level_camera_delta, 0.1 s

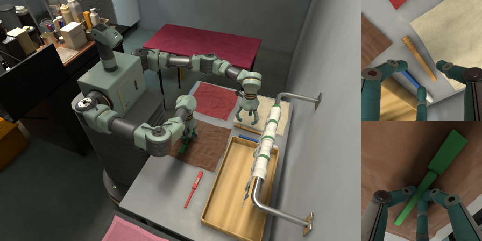R -6 974 791, 0 100 0, -92 0 39, 8, tips 0 -19 146, 5 6 145, -7 6 144. L 312 903 843, 8 100 -4, 49 0 87, 57, tips 0 37 146, 31 -18 146, -32 -18 146. Base. Camera 1769, -3 73 68, 100 4 0

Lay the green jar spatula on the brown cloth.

R500500500500500500492t500517492i487489489m512491491 L500500500500500500501t500500500i500500500m500500500 B500500500
